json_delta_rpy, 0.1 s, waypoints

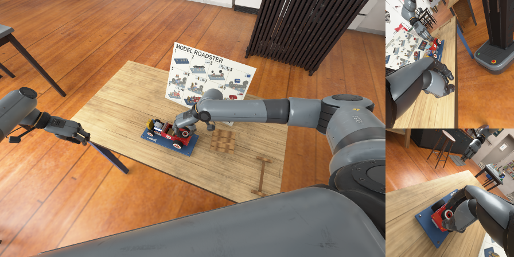R 494 -62 94, -3 0 -100, 22 97 -1, 29, tips 16 22 124, 25 67 125, 6 67 125, -13 42 56. L 548 388 103, -1 0 -100, 17 98 0, 11, tips 17 -41 123, 25 -68 125, 6 -68 125, -14 -43 56. Base. Head -13 58. Camera 118 -13 735, 52 -12 -85, -22 -98 0

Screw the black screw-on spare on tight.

{"right": {"position": {"x": -1.4, "y": -0.3, "z": -0.1}, "rotation": {"roll": -0.3, "pitch": -0.5, "yaw": -30.9}, "grip": 0.15, "thumb": {"thumb_x": 1.5, "thumb_y": 12.2, "thumb_z": -2.1}, "index": {"index_x": -1.0, "index_y": -7.6, "index_z": -1.8}, "middle": {"middle_x": 0.0, "middle_y": -8.3, "middle_z": -2.4}, "ring": {"ring_x": 0.1, "ring_y": 0.1, "ring_z": -0.2}}, "left": {"position": {"x": -0.6, "y": -0.8, "z": 0.9}, "rotation": {"roll": 0.1, "pitch": 0.0, "yaw": 0.0}, "thumb": {"thumb_x": -0.1, "thumb_y": 0.0, "thumb_z": 0.0}, "index": {"index_x": 0.3, "index_y": 0.7, "index_z": 0.5}, "ring": {"ring_x": 0.2, "ring_y": 0.4, "ring_z": 0.0}}, "base": {"forward": -0.1, "left": 0.0, "turn_left": 0.0}, "head": {"pan": 0.2, "tilt": 0.0}}
